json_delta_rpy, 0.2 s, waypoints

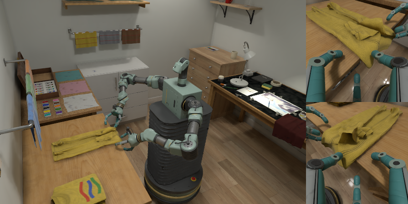R 535 -118 808, 60 58 -55, 40 -81 -43, 79, tips 0 -48 147, 41 24 146, -41 24 146. L 540 97 806, 58 -61 -55, -43 -80 42, 80, tips 0 48 146, 42 -24 146, -41 -24 146. Base. Camera 927 1214 1822, -42 -76 -50, -89 46 4

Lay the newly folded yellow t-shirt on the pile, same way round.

{"right": {"position": {"x": 8.9, "y": 28.9, "z": 0.6}, "rotation": {"roll": -0.1, "pitch": -0.4, "yaw": 0.0}, "thumb": {"thumb_x": 0.0, "thumb_y": -0.2, "thumb_z": 0.0}, "index": {"index_x": 0.3, "index_y": 0.3, "index_z": 0.0}, "middle": {"middle_x": -0.1, "middle_y": 0.3, "middle_z": -0.2}}, "left": {"position": {"x": 6.9, "y": -27.3, "z": -0.4}, "rotation": {"roll": 0.0, "pitch": 0.0, "yaw": 0.1}, "thumb": {"thumb_x": 0.0, "thumb_y": 0.0, "thumb_z": -0.1}, "index": {"index_x": 0.3, "index_y": -0.3, "index_z": 0.0}, "middle": {"middle_x": -0.3, "middle_y": -0.3, "middle_z": 0.0}}, "base": {"forward": -0.1, "left": 0.0, "turn_left": 0.0}}
